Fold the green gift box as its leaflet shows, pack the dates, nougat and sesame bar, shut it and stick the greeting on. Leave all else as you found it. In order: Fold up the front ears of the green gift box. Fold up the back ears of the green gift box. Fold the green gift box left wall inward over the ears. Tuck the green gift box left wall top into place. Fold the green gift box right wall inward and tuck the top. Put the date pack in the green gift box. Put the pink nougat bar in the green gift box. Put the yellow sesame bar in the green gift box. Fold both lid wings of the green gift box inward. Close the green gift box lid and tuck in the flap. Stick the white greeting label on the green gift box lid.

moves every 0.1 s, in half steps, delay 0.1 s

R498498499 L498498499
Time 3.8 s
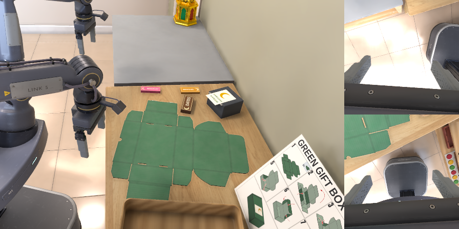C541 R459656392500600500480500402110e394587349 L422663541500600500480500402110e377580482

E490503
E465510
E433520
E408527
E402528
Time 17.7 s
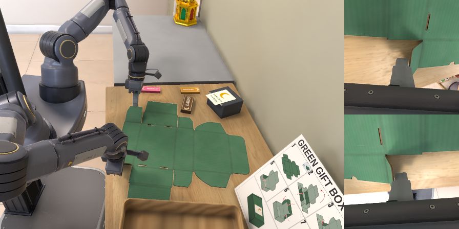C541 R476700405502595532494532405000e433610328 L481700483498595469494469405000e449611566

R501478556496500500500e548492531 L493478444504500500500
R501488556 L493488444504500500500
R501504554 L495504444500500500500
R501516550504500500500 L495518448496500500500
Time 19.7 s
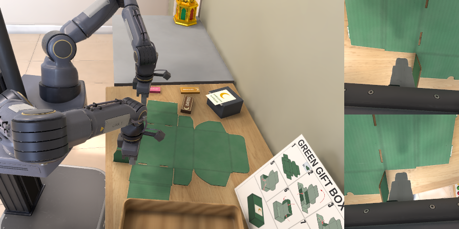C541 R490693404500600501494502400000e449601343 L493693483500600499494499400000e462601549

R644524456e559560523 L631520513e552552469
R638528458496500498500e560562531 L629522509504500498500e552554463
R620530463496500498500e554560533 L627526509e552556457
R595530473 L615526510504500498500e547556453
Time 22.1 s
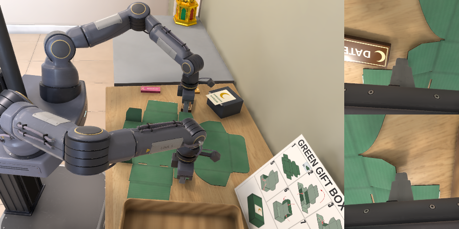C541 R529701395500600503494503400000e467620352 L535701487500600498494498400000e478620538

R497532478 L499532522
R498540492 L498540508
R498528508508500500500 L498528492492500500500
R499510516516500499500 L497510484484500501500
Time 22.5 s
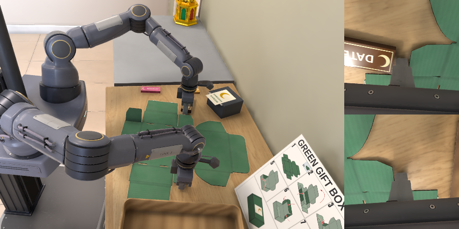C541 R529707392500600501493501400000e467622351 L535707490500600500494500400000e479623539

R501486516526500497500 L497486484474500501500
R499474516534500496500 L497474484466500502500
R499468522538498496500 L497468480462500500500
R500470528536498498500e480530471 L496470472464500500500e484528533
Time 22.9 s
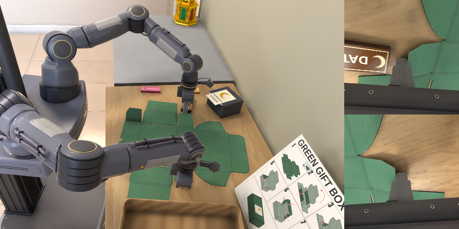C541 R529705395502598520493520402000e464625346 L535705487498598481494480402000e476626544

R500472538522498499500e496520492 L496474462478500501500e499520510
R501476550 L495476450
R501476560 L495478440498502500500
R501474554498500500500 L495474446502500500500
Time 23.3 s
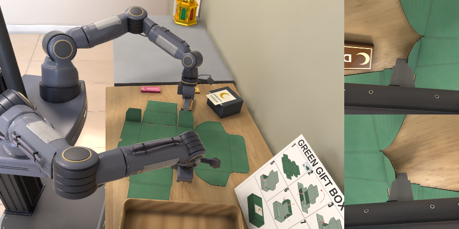C541 R530700402502595532494532405000e462628343 L534700480498595468494468405000e475628547

R501476556496500500500 L493476444504500500500
R501488556494500500500 L493488444504500500500
R501502558498500500500e526508533 L495504442
R501516552504500500500 L495518448498500500500
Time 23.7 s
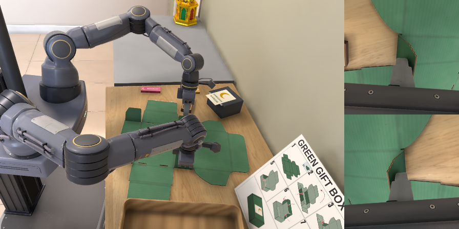C541 R530696414502596529494529405000e466624350 L534697469498596471494471405000e478625540

R500532544508500500500 L496530456494500500500e513532483
R502540536508500498500 L496540464490500499500
R499542522 L497542478
R499534512502500500500 L497534488
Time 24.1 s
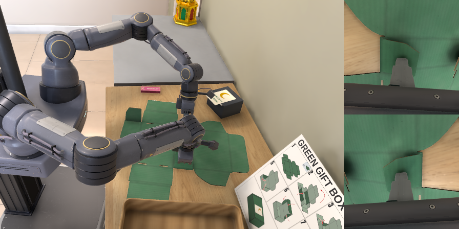C541 R531703422502594533494534406000e470630354 L533703460498594466494466406000e482630536

R498520506 L498518494500500500500
R498500500 L498500500502500500500
R498472492492500500500 L498474508510500501500
R497444480482500501500 L499444520518500499500
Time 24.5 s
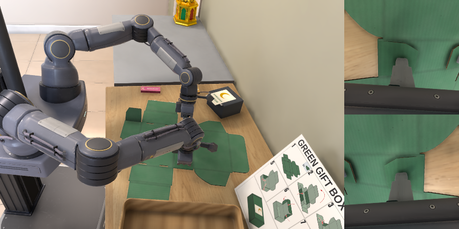C541 R531706423502594534494534406000e471632355 L533706459498594467494467406000e482631535

R496430460474500501500e497440514 L502430540526500497500e493442488
R493442442470500502500e492450508 L501442558528500498500e492450494
R494466434472500502500 L502464566528500498500e492464498
R488480437474500499534 L505478562526500503534
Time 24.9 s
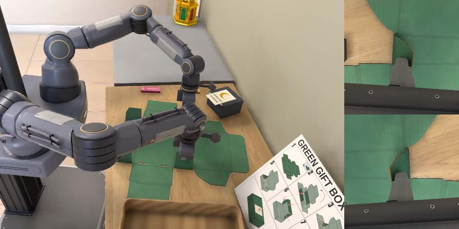C541 R530694414501599516494516401000e470621356 L534694468499599484494484401000e481621533

R452470459478500495500 L510476535525500519500
R413454483481500489500 L516462507522502537500
R404460501489502487500e446430473 L515468481514502541500
R418480509493502486500e457452478 L513486473506502538500
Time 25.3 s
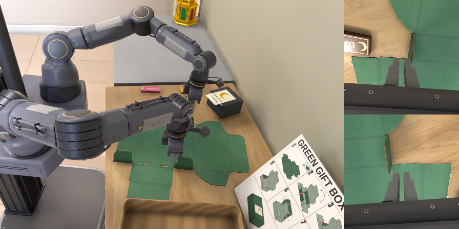C541 R519687407506600501494502400014e463609353 L536688474483598500494499400016e484619524

R433492512497500488500 L511500473504500532500
R423492516497500484500 L507502476501500526500
R401492522499500480500e452448493 L501500486501500514500
R383492527499500474500e448442501
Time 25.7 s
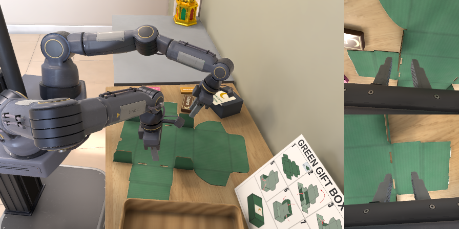C541 R504685409517599498493500400034e455599350 L539688469462593502493500400034e489628503

R379496529498500472500e453442511
R391502526498500466500e475454525
R415516519495500454500e520486537
R445518517497500454500
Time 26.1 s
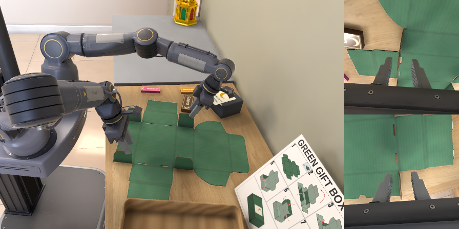C541 R481685414539592497494499400034e445587352 L539688469462592503493500400034e489630500

R473510514500500470500
hold
hold
hold
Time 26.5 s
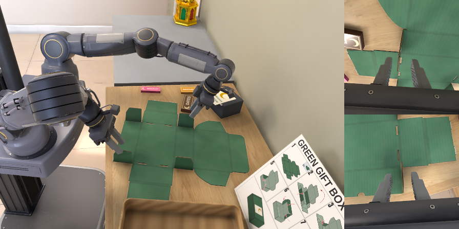C541 R476687416555583496493500400034e453590358 L539688469462592503493500400034e490630500

R498526502 L496524502
R498552502 L496550502
R498566502500498502500 L498564502
R500556500 L498554500
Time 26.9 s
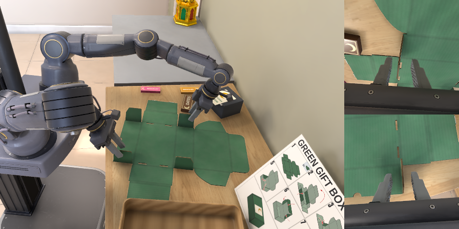C541 R476694416555584496494500400034e459596359 L539695469462592503493500400034e490632500

R498536500 L496534500
R498512500
hold
R496498500500500500466 L498498500500500500466
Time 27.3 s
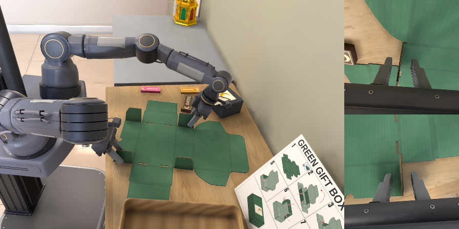C541 R476700416554584497494500400034e465605360 L538701469462592503493500400034e490635500

hold
L498498500
hold
hold
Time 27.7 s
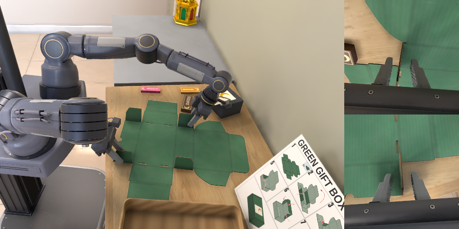C541 R476700416554584497494500400031e465604360 L539700469462592503493500400025e490636500

hold
hold
hold
hold
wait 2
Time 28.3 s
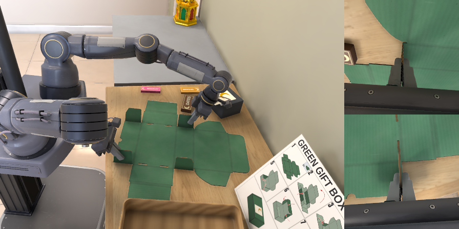C541 R476700416555584497494500400002e465605360 L538700469462592502493500400002e490636500

hold
R504494496499500524500 L496494502501500490500
R512488495501500548500e438434473 L494490502501500478500
R518486497503502562500e440444473 L490486505498500472500e488456579
R518486499505504562500e473486479 L492488504499500474500
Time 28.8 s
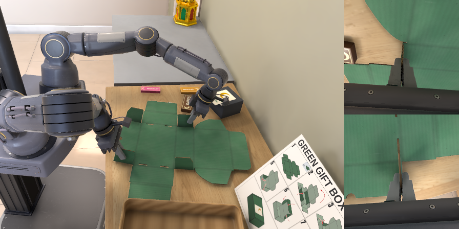C541 R478699416536593497495499400003e459597357 L538699469471596502494500400002e489631506

R522490499505504562500e501520482 L492488504499500474500
R522492499506502564500e527550488 L490488503498500472500
R522496501504500564500e546570497 L488488503498502472500
R522498501504500564500e557580511 L488488503498502472500
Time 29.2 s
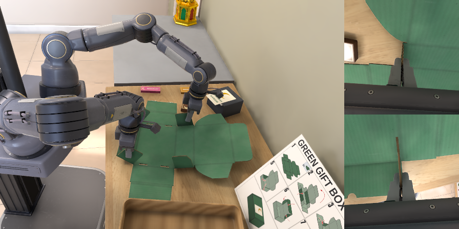C541 R483696416493600501494500400002e457599353 L536697469489599501494500400002e486623519

R524502501504500564500e561584525 L488488503498500472500
R524506499504502566500e562588537 L486488503498500472500
R522510499504502564500e561592547 L486490503498502472500
R520512499503500560531e555592555 L486490501498502472500
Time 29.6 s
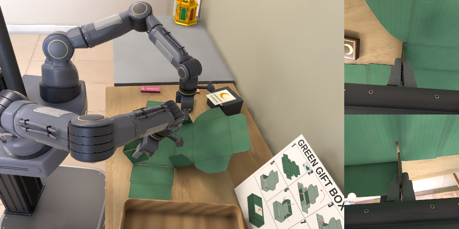C541 R488696416449586503494500400002e468615357 L534695469508600500494500400002e482616527

R512512499502500542500 L486490501498500472500
R502508500501500516500 L486490501498500472500
R494510500499500476500 L484492503498502472500
R492514500495500442500 L484494501498502472500
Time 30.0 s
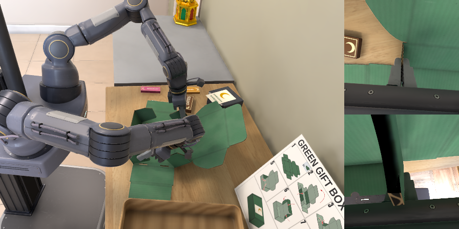C541 R490697416430572504494500400014e476628365 L531694469527596499494500400002e477609531

R496510498494502422500e447412447 L484496501498500472500
R498508498495500418500e439410453 L486494499498500472500e488482505
R500506498495500418500e440412469 L490496499499500480500
R498502500496500420500 L494498500
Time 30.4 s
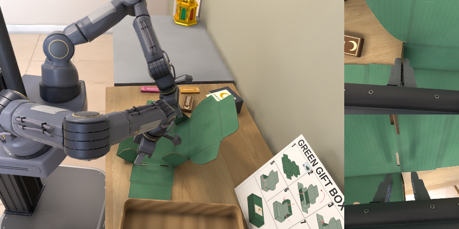C541 R490700415475597501494499400033e466612356 L528693469544590497494500400002e473603533

R498498500496500424500e456422504
R496498500496500430500
R496498500496500436500 L500500500
R496496500497498438500
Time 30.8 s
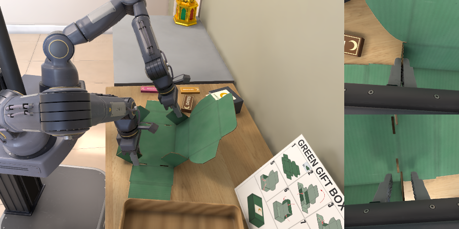C541 R489700415527596497494499400033e458596357 L528693470545589497494500400002e473602534

R498496502497498440500
R502506502499500452500
R506518504502500464500
R514520501
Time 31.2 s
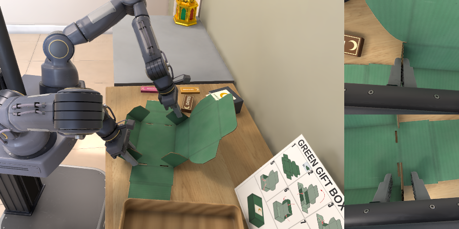C541 R489701415560580496494500400033e463600360 L528693470545589497494500400002e473603534

R522514501500500492500
R534498498
R542488498
R546484497
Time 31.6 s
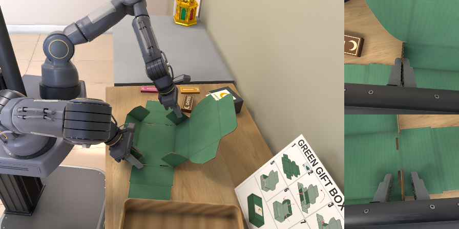C541 R495703415564576496494500400033e466606361 L528693470545589497494500400002e473603534

R550490497
R550496497
R550502495
R534504496
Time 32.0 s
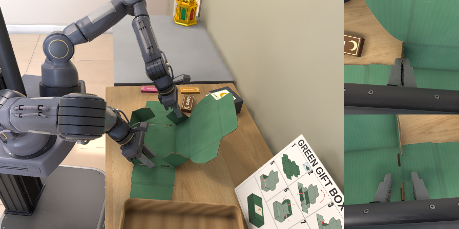C541 R505701414564577496494500400033e464603360 L528693470545589497495500400002e473603534

hold
hold
hold
R506508498500498502500
R514514497500496506500
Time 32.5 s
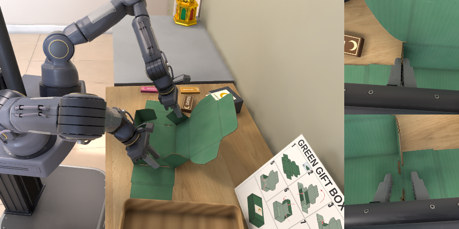C541 R508701414564577496494500400033e464603360 L528693470545589498494500400002e473603534

R518518497500496508500
R516518497500496508500 L498498500500500494500
R510514497 L488500503500498472500
L478500503499496450500e504506498
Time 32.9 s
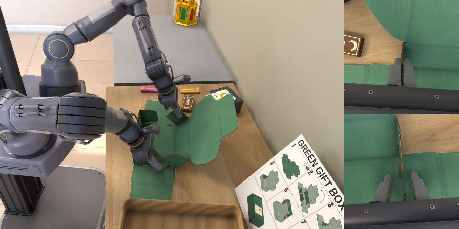C541 R511704414560580498496500400033e464602360 L528693470546589497494500400002e473603534

L470498504499496438500e516532501
L470500502499498440500
L476502499497500448500
L482502497498502460500
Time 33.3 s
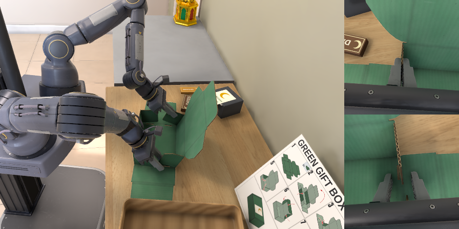C541 R512704414559581498497500400033e464602360 L523693470575566499498501400002e476607533

L484502497498502468500e525546481
R496504498500500498467 L484502497498502470500e524498431
L488500499499502478500e517472419
Le505474448
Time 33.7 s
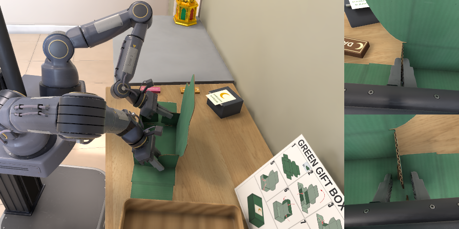C541 R512704414559581498497500400033e464602360 L519694470589545498498500400002e482615527

hold
hold
hold
hold
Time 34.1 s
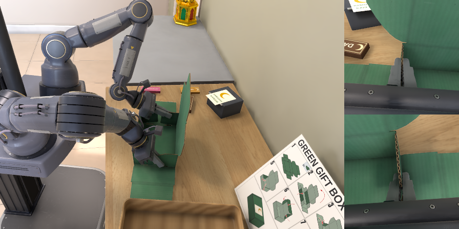C541 R512704414558581498497500400003e464602360 L519694470591542497497500400002e482611521

hold
hold
hold
L498498500500500500500
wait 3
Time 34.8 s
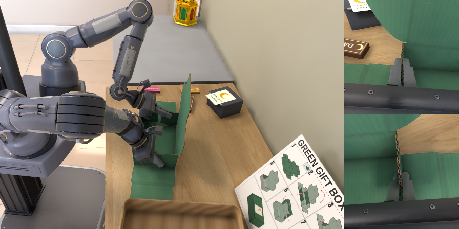C541 R512704414558581499497500400003e464602360 L519694470591542497497500400002e482610521

hold
L498500500500500500522
hold
hold
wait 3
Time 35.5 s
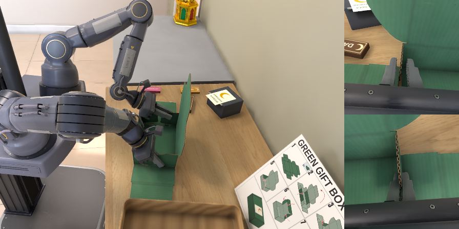C541 R512704414558581499497500400003e464602360 L519694470590543497497500400024e482610521

R498506496500500498500 L486484499500500496500
R498508496500500500500 L462458500
R496510498500500504500 L448444503502500506500
R496510498500500506500 L452452509503498526500
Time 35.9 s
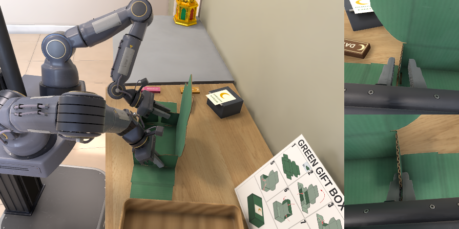C541 R512704414557582499497500400003e464602360 L516691470591542497497500400024e481608521

R496510498500500508500 L467472516507496546500
L477488521507496560500
L483494523508496568500
R494512498 L487496521506496568500e433444526
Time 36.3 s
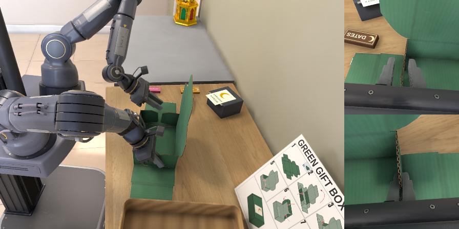C541 R512704414556583499497500400003e464601360 L508684473576565502499504400024e467590527

L487498519506496566500e465478524
L485500523504496566500e489504527
L484502533502496570500e506524532
L485506549496498566476
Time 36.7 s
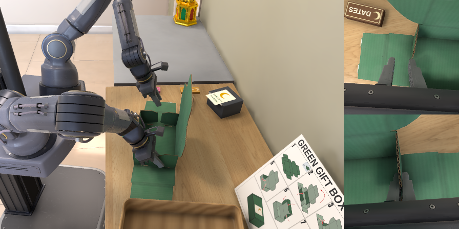C541 R512704414556583499498500400003e464602360 L506683478539592507499508400024e458583532

L492516573481502549500
L499526592469504526500
L504532606463502512500e446544605
L508532606462502508500e446556601
